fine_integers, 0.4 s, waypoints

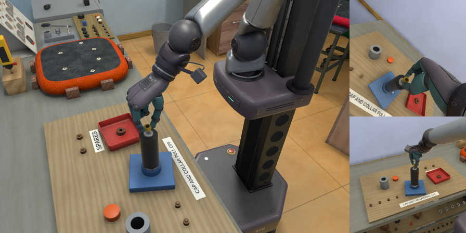R 483 229 986, 2 0 -100, 98 19 2, 5, tips 15 32 124, 16 60 125, 6 45 63, -10 43 56, -22 41 51. Camera 596 759 1478, -25 -72 -65, -94 34 0
48327,22861,98618,19842,24121,244,486,1531,3238,12406,1557,5966,12547,650,4484,6306,-1037,4299,5586,-2184,4133,5115

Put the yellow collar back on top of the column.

48327,22860,98218,19699,24238,270,0,1730,5239,11707,1857,4067,11747,643,4430,6324,-1013,4248,5592,-2107,4035,5214
